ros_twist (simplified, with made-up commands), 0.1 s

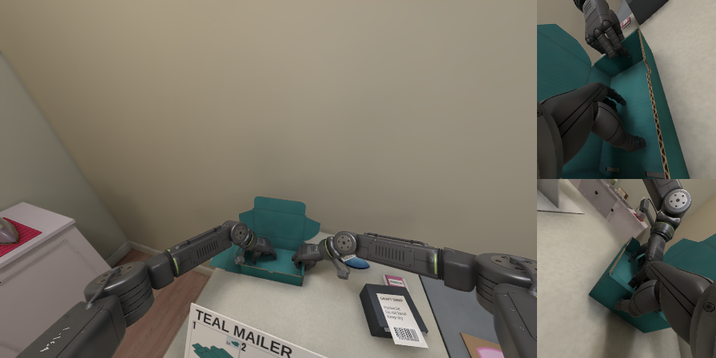R 479 -160 840, 5 14 -99, 32 93 15, 5, tips 13 26 105, 15 43 101, 4 46 61, -8 37 46, -18 35 42. L 535 -34 814, 0 0 -100, -12 99 0, 44, tips 13 -2 104, 12 -80 105, 6 -37 62, -8 -33 56, -18 -33 50. Base. Camera 139 -10 1450, 83 -8 -55, -10 -100 0

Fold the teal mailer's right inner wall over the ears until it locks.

right_twist: {linear: {x: 0.003, y: -0.002, z: -0.004}, angular: {x: 0.00, y: 0.00, z: 0.00}}
right_gripper: {position: 0.000}
right_thumb: {thumb_x: 0.000, thumb_y: 0.000, thumb_z: 0.000}
right_index: {index_x: 0.002, index_y: -0.013, index_z: -0.008}
right_middle: {middle_x: 0.000, middle_y: 0.000, middle_z: 0.000}
right_ring: {ring_x: 0.000, ring_y: 0.000, ring_z: 0.000}
right_little: {little_x: 0.000, little_y: 0.000, little_z: 0.000}
left_twist: {linear: {x: 0.000, y: 0.000, z: 0.000}, angular: {x: 0.00, y: 0.00, z: 0.00}}
left_gripper: {position: 0.048}
left_thumb: {thumb_x: 0.000, thumb_y: 0.000, thumb_z: 0.000}
left_index: {index_x: -0.001, index_y: 0.012, index_z: 0.002}
left_middle: {middle_x: 0.000, middle_y: 0.000, middle_z: 0.000}
left_ring: {ring_x: 0.000, ring_y: 0.000, ring_z: 0.000}
left_little: {little_x: 0.000, little_y: 0.000, little_z: 0.000}
cmd_vel: {linear: {x: 0.000, y: 0.000}, angular: {z: 0.00}}
